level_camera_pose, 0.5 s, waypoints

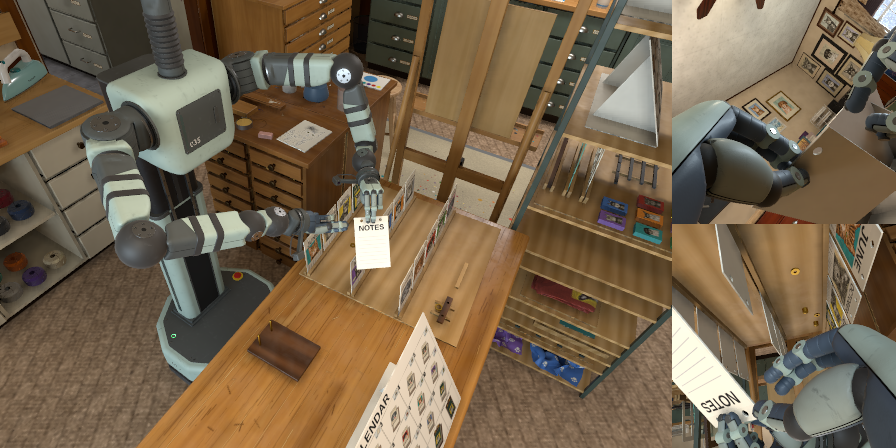R 53 789 787, 99 1 12, -8 75 66, 14, tips 13 26 104, 20 53 106, 5 53 105, -9 34 56. L 122 777 803, 9 64 -77, -8 77 63, 0, tips 12 -33 104, 20 -43 105, 6 -43 105, -9 -36 47. Base. Camera 1048, 3 71 71, 100 -4 0
R513697447599501512492575566014t500500500i500500500m500500500r500500500 L531694451509564423492577563000t500500500i500500500m500500500r500500500 B500500500

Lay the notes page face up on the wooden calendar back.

R521696447599498512493568573015 Lt500487495i498508497m499508496
